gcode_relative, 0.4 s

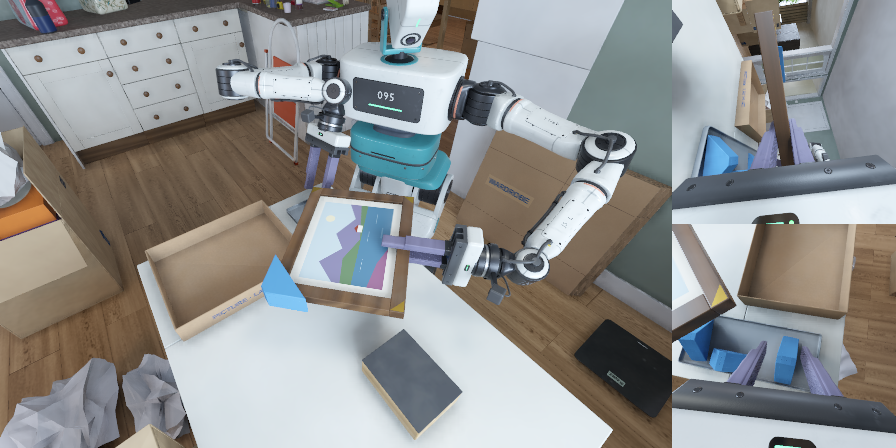R 388 -90 112, 41 -6 -91, -38 -92 -11, 63. L 549 184 180, 28 -96 1, 1 1 100, 20. Base. Camera 975 324 675, -61 -37 -70, -49 87 -3

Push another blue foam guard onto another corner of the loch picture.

T1 G91 G1 X-14.6 Y0.3 Z-26.3 A-5.6 B-0.4 C-2.3 S62.9
T2 G91 G1 X3.0 Y0.2 Z0.2 A0.2 B-0.4 C0.4 S0.0
